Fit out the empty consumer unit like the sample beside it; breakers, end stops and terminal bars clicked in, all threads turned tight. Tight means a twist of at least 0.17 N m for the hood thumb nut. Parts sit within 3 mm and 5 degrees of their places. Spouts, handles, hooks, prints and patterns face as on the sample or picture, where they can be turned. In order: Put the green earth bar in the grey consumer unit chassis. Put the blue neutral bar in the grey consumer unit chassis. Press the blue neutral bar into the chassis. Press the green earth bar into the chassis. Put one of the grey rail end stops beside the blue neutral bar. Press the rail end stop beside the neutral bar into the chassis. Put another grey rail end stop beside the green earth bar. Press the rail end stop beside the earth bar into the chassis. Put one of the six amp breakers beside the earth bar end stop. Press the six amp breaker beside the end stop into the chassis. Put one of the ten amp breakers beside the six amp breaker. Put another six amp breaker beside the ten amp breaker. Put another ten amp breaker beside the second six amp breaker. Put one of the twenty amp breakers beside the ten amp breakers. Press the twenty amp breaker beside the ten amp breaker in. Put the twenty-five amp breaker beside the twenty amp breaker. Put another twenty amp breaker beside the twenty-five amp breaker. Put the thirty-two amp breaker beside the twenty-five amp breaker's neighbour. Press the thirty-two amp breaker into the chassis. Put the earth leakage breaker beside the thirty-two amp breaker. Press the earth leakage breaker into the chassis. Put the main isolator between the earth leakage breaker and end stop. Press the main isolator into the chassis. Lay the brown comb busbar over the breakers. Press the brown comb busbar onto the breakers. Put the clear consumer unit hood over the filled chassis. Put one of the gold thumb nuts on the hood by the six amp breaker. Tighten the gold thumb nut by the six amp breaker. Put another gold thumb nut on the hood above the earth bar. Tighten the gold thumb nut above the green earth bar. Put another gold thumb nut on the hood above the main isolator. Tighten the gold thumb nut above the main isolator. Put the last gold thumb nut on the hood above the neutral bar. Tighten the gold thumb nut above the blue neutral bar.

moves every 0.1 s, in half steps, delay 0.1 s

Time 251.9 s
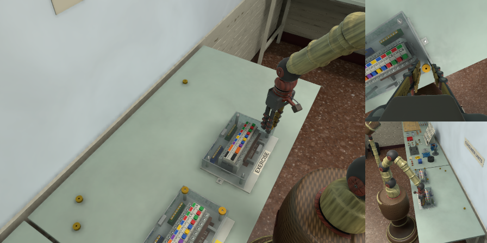C548 R590723450500600500579500561033e618576387

R501496497500388500500
R501496497502388499500
R501496497502388499500
R501498497500388500500
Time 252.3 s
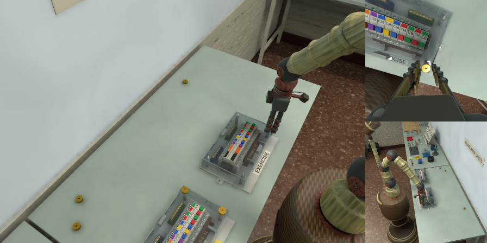C548 R590723450500600500508500600033e618575387

R502498499500388500487
R502496499502388499500
R501496497502396499500
R502496496502436499500
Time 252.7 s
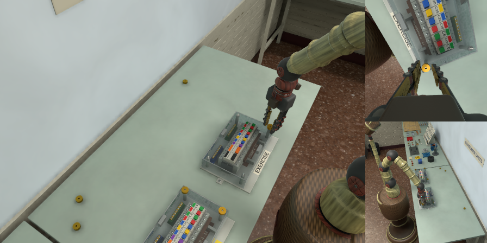C548 R590723450500600500432500573033e618575387

R502498496500486500500
R501498497500546500500
R501498497500590500500
R501498497500608500500
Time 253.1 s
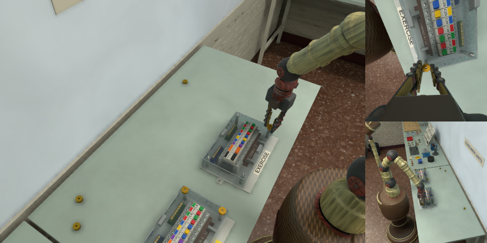C548 R591723450500600500436500577023e618575387

R501498497499612503500
R501498497499612503500
R501498497501612502500e499504498
R501498497500612500500
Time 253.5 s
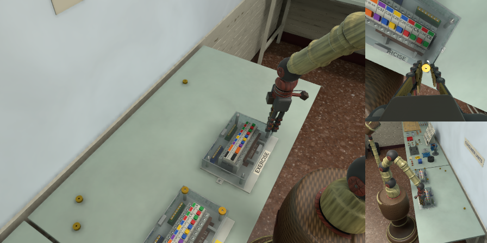C548 R591723450500600500513500599023e618575387

R501498497498612501500
R501496497499610503500
R501496497501610502500
R501496497501612502500
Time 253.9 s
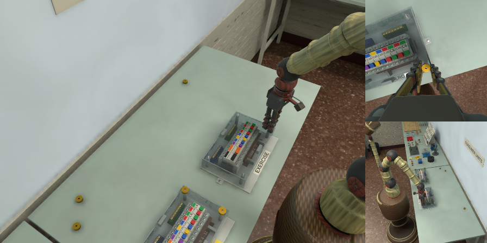C548 R591723450500600500582500557023e618576387

R501496497501612502500
R501496497499612503500
R501496497499612503500
R501496497501612502500
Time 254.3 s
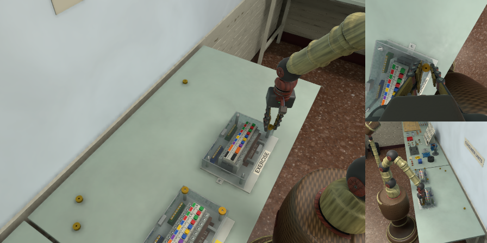C548 R591723450500600500598500478023e618576387

R501496497501612502500
R501496497501612502500
R502496499501612502500
R502496499501610502500
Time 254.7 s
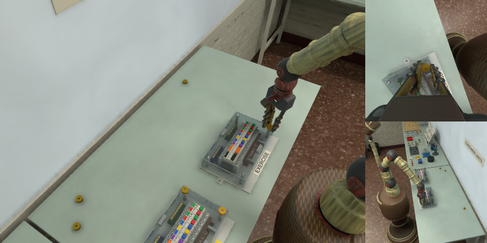C548 R590723450500600500549500413023e618576387

R502496499501610502500
R502496499500612500500
R502496499500612500510
R502496499501612502500
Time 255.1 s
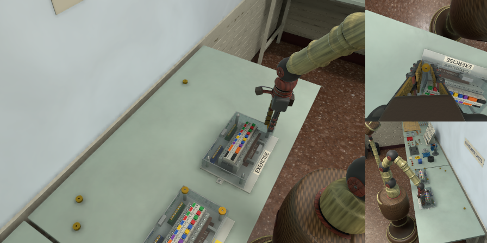C548 R590723450500600500469500405023e618576387

R501496497501604502500
R501496497500566500500
hold
hold
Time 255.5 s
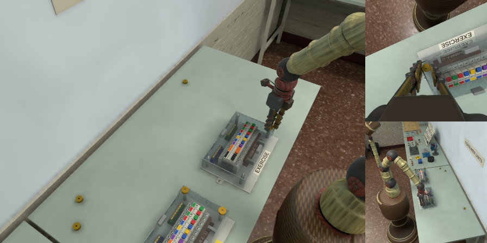C548 R590723450500600500420500439028e618576386

hold
hold
hold
R503498498500454500500
R502498499500408500500
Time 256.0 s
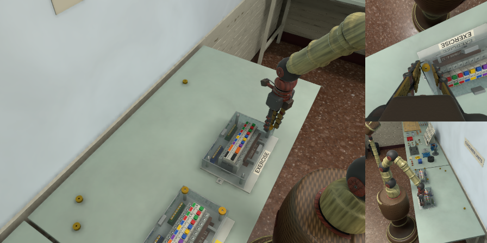C548 R590723450500600500423500436033e618576387

R501496497500390500500
R501496497500388500500
R502496496502388499500
R501498497502388499500
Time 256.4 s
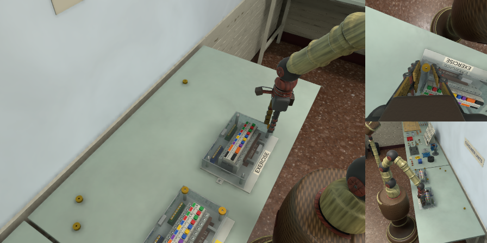C548 R590723450500600500493500400033e618576387

R501498497500388500500
R502496499500388500500
R502496499500388500500
R501496497502388499500
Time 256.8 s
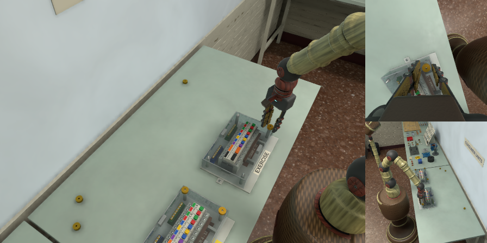C548 R590723450500600500570500428033e618576387

R501498497502388499500
R502498496501388497500
R501496497499388498500
R501496497500388500500
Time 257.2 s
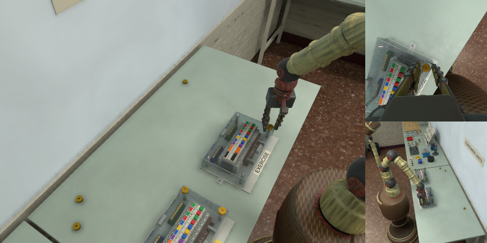C548 R590723450500600500600500503033e618576387

R502496499500390500500
R503498498502390499500
R501498497502388499500
R501498497500388500500
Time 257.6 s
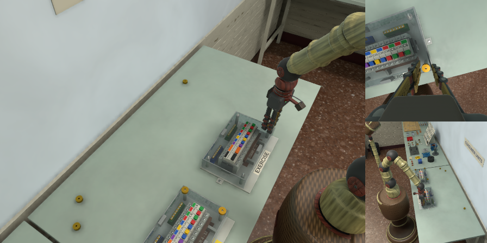C548 R591723450500600500565500576033e618576387

R501496497500388500500
R502496499502388499500
R501496497502388499500
R501496497502388499500
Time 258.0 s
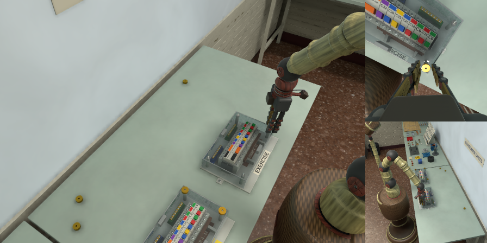C548 R590723450500600500487500599033e618576387

R501498497502388499500
R502498496501388497481
R501496497499388498500
R502496499500396500500
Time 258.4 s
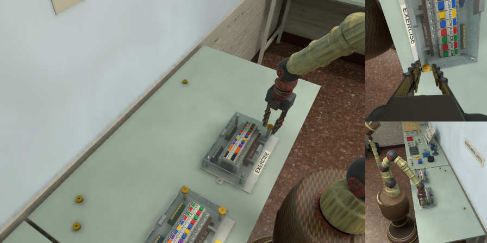C548 R590723450500600500418500557033e618576387

R502498499500436500500
R502498496500488500500
R501496497500544500500
R501496497501588502500
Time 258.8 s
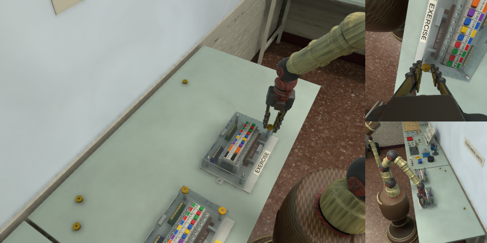C548 R590723450500600500404500528024e618576387

R501496497501608502500
R501496497500610500500
R501496497500610500500
R501496497501610502500
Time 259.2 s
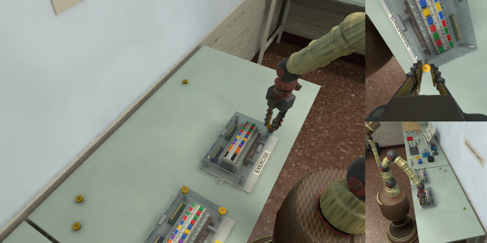C548 R591723450501600500452500588023e618576387

R501496497499610503500
R501496497499610503500
R501496497501610502500
R501496497501610502500
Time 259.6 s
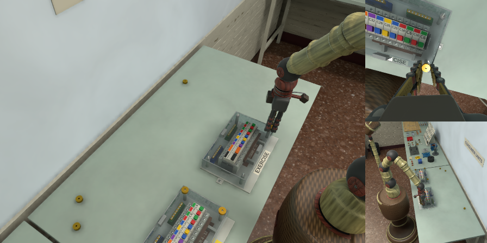C548 R591723450500600500531500595023e618576387

R501496497501612502500
R501496497501610502500
R501496497499610503500
R501496497499610503500
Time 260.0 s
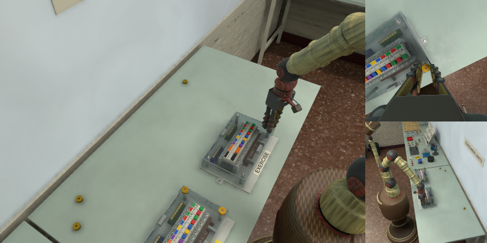C548 R591723450501600500591500542023e618576387

R501496497501610502500
R501496497501610502500
R501496497501610502500
R502496499501610502500
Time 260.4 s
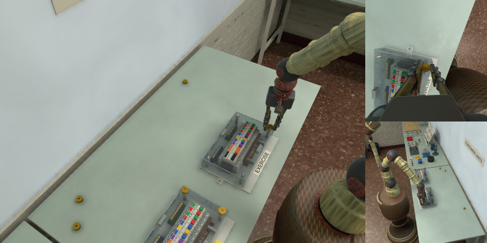C548 R590723450501600500593499462023e618576387

R502496499501612502500
R502496499501612502500
R502496499501610502500
R502496499501602502500
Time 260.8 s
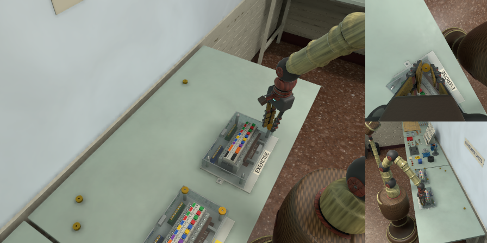C548 R590723450501600499535499406023e618576387

R502496499501570502500
R501496497503534501500
hold
hold
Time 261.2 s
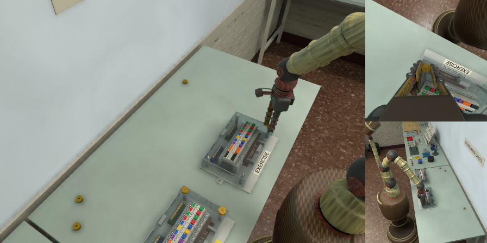C548 R590723450500600500492500400023e618576387

R502494499500500500500
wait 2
R502494499500532500500
R502494499500564500500
R501494497500578500500
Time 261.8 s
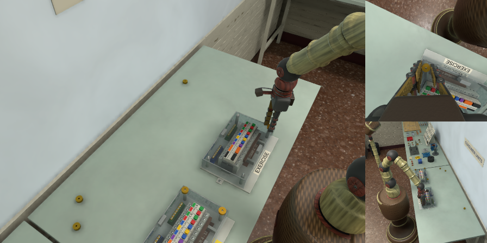C548 R590723450500600499483499402023e618576387

R501494497500578500500
R501494497501578502500
R501494497501572502500
R501494497500550500500
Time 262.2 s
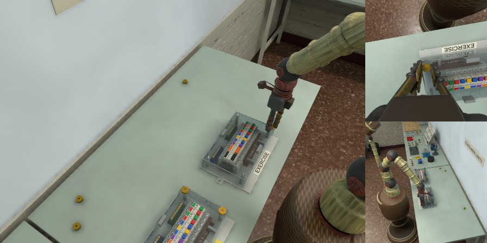C548 R590723450500600500431500427023e618576387

R501494497500526500500
R501494497500510500500
hold
hold
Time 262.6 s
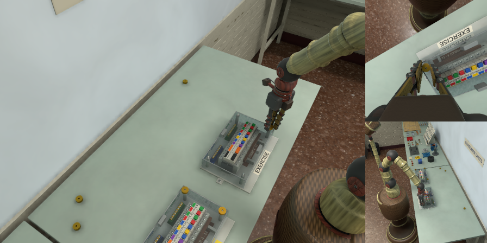C548 R590723450500600500416500446023e618576387

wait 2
R501494497500498500510
R501494497500496500500
R501494497500494500500
R501494497500488500500
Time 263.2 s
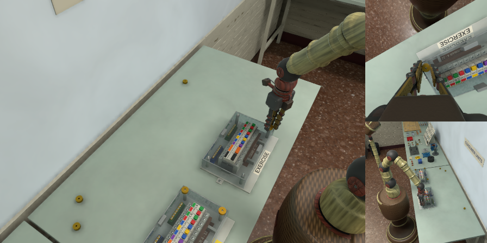C548 R590723450500600500417500445023e618576387

R501494497500450500500
R502496499500412500500
R503498498500394500500
R502498496502390499500
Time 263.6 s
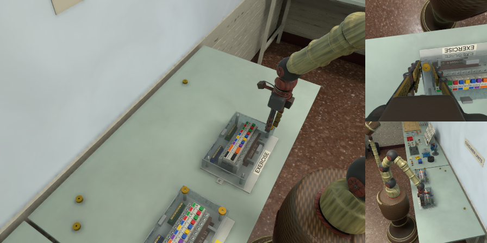C548 R590723450500600500449500414033e618576387

R502498496502388499500
R501498497499388498500
R501496497499388498500
R501496497500388500500
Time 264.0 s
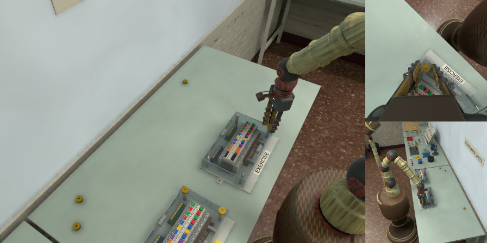C548 R590723450500600500529500404033e618576387

R502498496500390500500
R502498496502390499500
R501496497502390499500
R501496497500388500500
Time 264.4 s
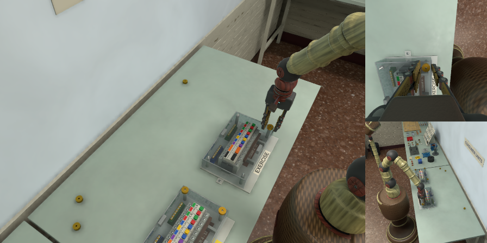C548 R590723450500600500590500457033e618576387

R502496499500388500500
R502498499500390500500
R502498499502390499500
R501496497502388499500
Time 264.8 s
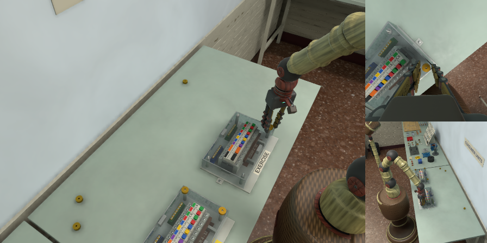C548 R590723450500600500593500537033e618576387

R501496497501388497500
R501496497501390497500
R501498497500390500500
R501498497500390500500
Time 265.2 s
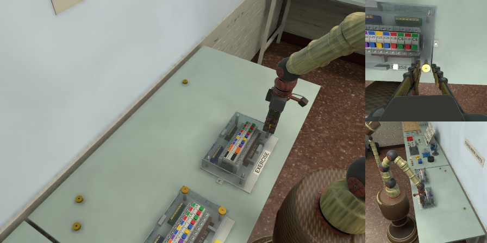C548 R590723450500600500536500593033e618576387

R503496498500390500500
R502496499502388499500
R501496497502388499500
R500498496500388500481
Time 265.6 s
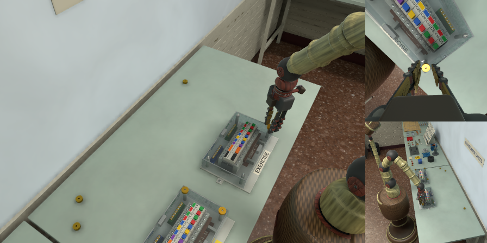C548 R590723450500600500455500589033e618576387

R501498497500390500500
R502496499502398499500
R502496499502436499500
R502496496500486500500
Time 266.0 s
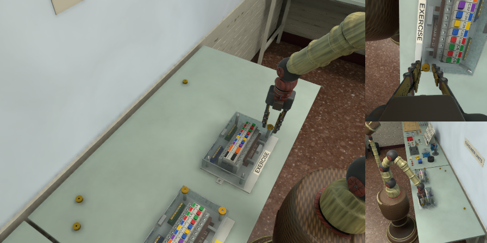C548 R590723450500600500406500534033e618576387

R502498496500544500500
R501498497500588500500
R501496497500606500500
R501496497501608502500
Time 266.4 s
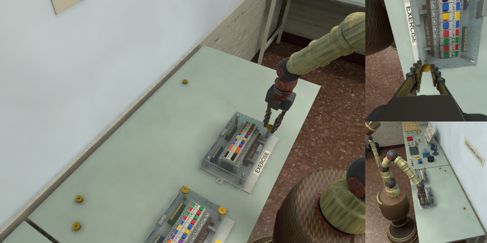C548 R590723450500600500426500568024e618576387

R501496497501610502500
R501496497499610503500
R501496497499610503500
R501496497498610501500
